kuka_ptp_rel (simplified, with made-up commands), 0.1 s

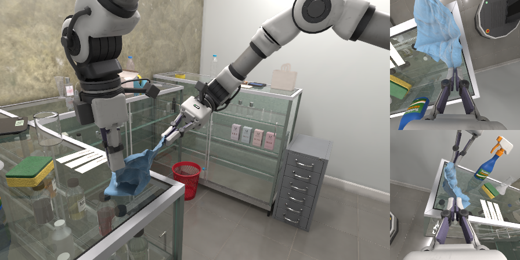R joints 113 -12 73 88 -66 18, 659 54 1107, 5 91 -41, 91 12 40, 2. L joints 130 -1 80 8 -51 71, 638 224 1117, -2 -10 -100, -97 26 0, 2. Torso joints 789. Camera 275 469 1346, 55 -75 -36, -79 -61 5

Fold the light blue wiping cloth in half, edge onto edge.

R: PTP_REL {A1 1.49, A2 -0.53, A3 -0.88, A4 -1.10, A5 0.46, A6 6.59}
R: GRIP(0.2)
L: PTP_REL {A1 0.44, A2 1.11, A3 -2.13, A4 -0.12, A5 -2.49, A6 1.55}
L: GRIP(5.3)
